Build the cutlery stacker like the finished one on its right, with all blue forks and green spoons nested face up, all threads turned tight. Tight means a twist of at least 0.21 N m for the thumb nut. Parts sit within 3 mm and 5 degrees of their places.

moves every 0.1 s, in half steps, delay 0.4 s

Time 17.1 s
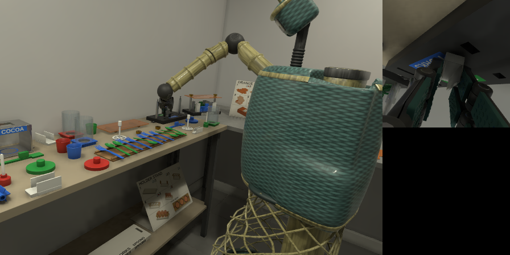C516 R472586644503566575400498506020e562477633

R481476516419512535500e588518557
R479482522420512531500e579558576
R477492522422512525500e569608595
R478504524424512520500e555638597
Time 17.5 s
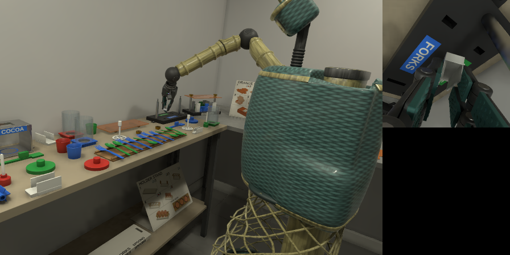C516 R470577646485590542404476516020e582468640

R482516525429508516500e533628575
R485522521438506512500e515610552
R487520512457504507500e505582533
Re502546516
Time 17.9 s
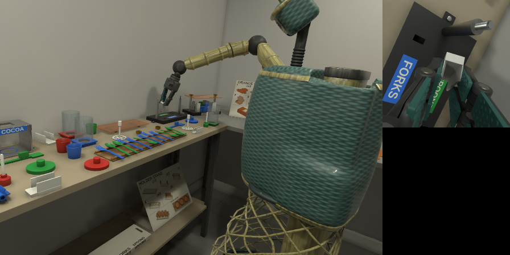C516 R465573650465593490413472541020e599479655

hold
R501500497
hold
hold
